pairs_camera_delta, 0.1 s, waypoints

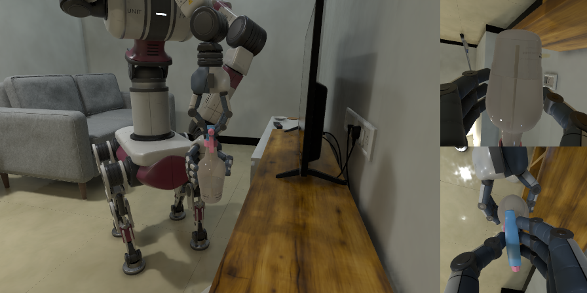R -23 -48 665, 0 96 29, 100 -2 5, 9, tips 0 -15 145, 23 11 146, 0 12 146, -23 12 146. L -25 68 706, 15 57 -81, 99 -5 15, 66, tips 0 43 145, 23 -37 147, 0 -41 147, -23 -38 147. Camera 404, 0 -96 -28

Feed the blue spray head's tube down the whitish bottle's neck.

R: position x=+1 y=-1 z=+0 rotation rx=+0.2 ry=+48.2 rz=+14.3 grip=-9 thumb thumb_x=+0 thumb_y=+21 thumb_z=-10 index index_x=+0 index_y=-10 index_z=-4 middle middle_x=+0 middle_y=-12 middle_z=-5 ring ring_x=+0 ring_y=-13 ring_z=-6 | L: position x=+0 y=-1 z=+0 rotation rx=-0.2 ry=-0.6 rz=-0.2 grip=-14 thumb thumb_x=+0 thumb_y=-21 thumb_z=-3 index index_x=+0 index_y=+12 index_z=-2 middle middle_x=+0 middle_y=+11 middle_z=-1 ring ring_x=+0 ring_y=+11 ring_z=-1
